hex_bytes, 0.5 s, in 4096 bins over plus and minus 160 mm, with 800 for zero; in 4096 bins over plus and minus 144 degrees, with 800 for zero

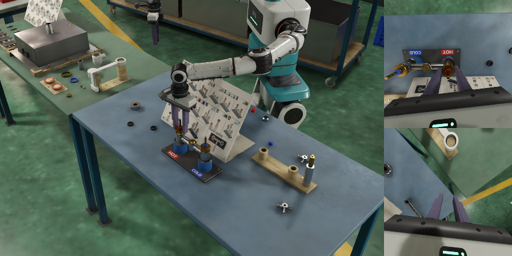R -193 969 2028, 0 100 0, 11 0 99, 32. L -50 1041 1364, 0 100 0, -76 0 65, 40. Base. Camera 1168, 0 61 79, 100 0 0

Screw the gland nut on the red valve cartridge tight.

800800800800800800BFF7FE8078038027FEA1F9AA800800800
